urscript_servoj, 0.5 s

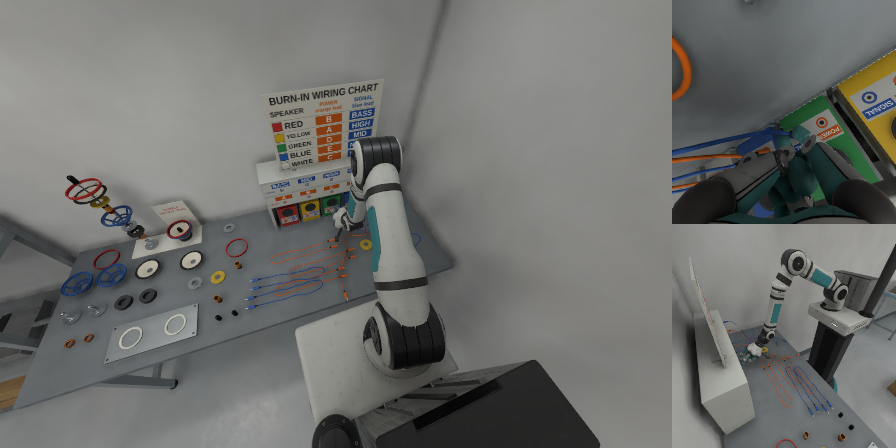R joints 11 57 110 -13 -31 4, 676 -88 40, 69 -2 -72, 72 -1 69, 33, tips 0 36 64, -15 13 83, 11 15 146, -11 15 146, 14 3 78. Torso joints 780. Base. Camera 13 162 918, 57 -20 -80, -33 -94 0
servoj([0.1877, 0.9938, 1.9124, -0.2211, -0.5337, 0.0687])
rq_move(202)
set_thumb([0.000, 0.036, 0.064])
set_index([-0.015, 0.013, 0.083])
set_middle([0.011, 0.015, 0.146])
set_ring([-0.011, 0.015, 0.146])
set_little([0.014, 0.003, 0.078])
set_torso([0.780])
set_base([0.000, 0.000, 0.0000])

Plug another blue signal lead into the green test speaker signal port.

servoj([0.1844, 1.0029, 1.8884, -0.2226, -0.5180, 0.0737])
rq_move(206)
set_thumb([0.000, 0.033, 0.091])
set_index([0.006, -0.002, 0.024])
set_middle([0.011, 0.015, 0.147])
set_ring([-0.010, 0.015, 0.147])
set_little([-0.005, 0.005, 0.020])
